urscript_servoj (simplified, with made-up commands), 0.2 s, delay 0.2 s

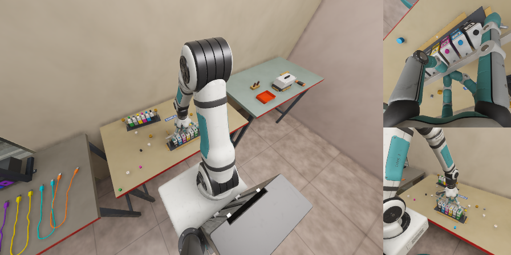R joints 11 22 128 1 29 -11, 458 -73 120, 0 0 -100, 100 0 0, 11, tips 0 -13 132, 96 -32 142, 7 11 132, -7 11 132, -95 -31 143. Torso joints 785. Base. Camera 3 147 861, 49 -31 -82, -53 -85 0
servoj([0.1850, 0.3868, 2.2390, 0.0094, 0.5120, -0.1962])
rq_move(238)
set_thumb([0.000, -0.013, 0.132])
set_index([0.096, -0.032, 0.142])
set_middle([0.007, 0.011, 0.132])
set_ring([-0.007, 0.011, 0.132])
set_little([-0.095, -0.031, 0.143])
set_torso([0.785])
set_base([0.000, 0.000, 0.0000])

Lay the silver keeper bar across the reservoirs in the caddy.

servoj([0.1937, 0.4071, 2.2376, -0.0079, 0.4969, -0.1723])
rq_move(255)
set_thumb([0.000, -0.004, 0.125])
set_index([0.100, -0.033, 0.140])
set_middle([0.006, 0.001, 0.126])
set_ring([-0.006, 0.001, 0.126])
set_base([0.000, 0.000, -0.0001])
